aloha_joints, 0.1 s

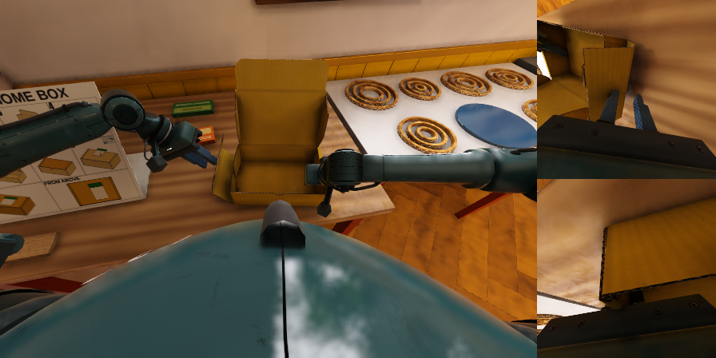R joints 73 41 -101 121 -144 76 -91, 440 -126 22, 50 1 -86, -2 100 -1, 9. L joints 61 64 -70 115 89 -61 45, 429 183 94, 16 -49 -86, 5 87 -49, 26. Torso joints 372. Base. Head 3 55. Camera 100 4 489, 58 3 -81, 5 -100 0
[1.071, 1.118, -1.226, 2.015, 1.561, -1.069, 0.792, 0.24, 1.267, 0.710, -1.756, 2.105, -2.510, 1.333, -1.588, 0.08, 0.372, 0.000, 0.000, 0.000, 0.051, 0.953]

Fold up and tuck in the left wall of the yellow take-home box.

[1.002, 1.106, -1.240, 1.974, 1.562, -0.983, 0.725, 0.48, 1.250, 0.708, -1.771, 2.102, -2.573, 1.325, -1.565, 0.00, 0.371, 0.000, 0.000, 0.000, 0.051, 0.952]
